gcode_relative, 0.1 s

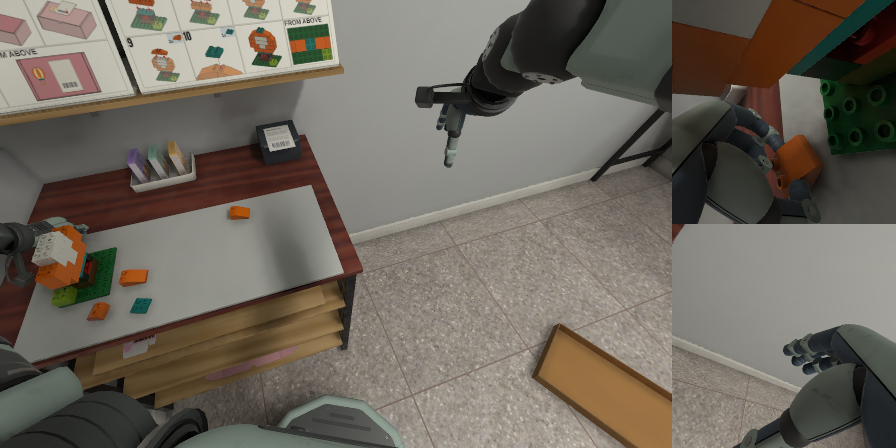R 550 -115 1104, 0 0 -100, 100 0 0, 81, tips 13 -10 103, 18 89 104, 3 90 105, -11 90 102. L 420 705 818, 15 37 -92, -92 38 0, 16, tips 14 -18 91, 15 -58 91, 5 -36 59, -8 -34 52. Base. Camera 128 13 1399, 60 8 -79, 14 -99 0

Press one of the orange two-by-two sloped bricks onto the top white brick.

T2 G91 G1 X0.4 Y-0.7 Z2.3 A0.0 B0.0 C0.0 S1.5
T2 M100 (thumb) 0.1 -1.5 -1.0
T2 M100 (index) -0.3 2.0 -1.8
